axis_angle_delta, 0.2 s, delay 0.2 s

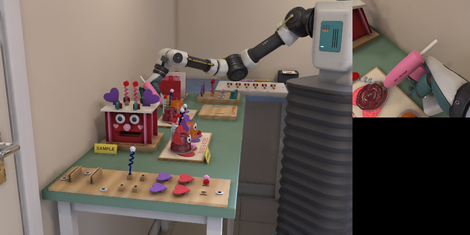R 527 -520 57, 3 35 -94, 86 -49 -15, 0, tips 1 22 122, 19 32 88, 5 31 89, -8 21 72, -22 45 98. Base. Camera 1346 811 434, -56 -78 -27, -81 58 0

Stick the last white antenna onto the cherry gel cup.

position: 0.1 -0.3 -0.9; rotation: -0.81 0.58 0.02 0.2; thumb: 0.0 0.1 0.0; index: 0.0 -0.2 -0.4; middle: 0.0 -0.2 -0.6; ring: 0.0 0.1 -0.6; little: 0.1 0.0 0.0
base: 0.0 0.0 0.0
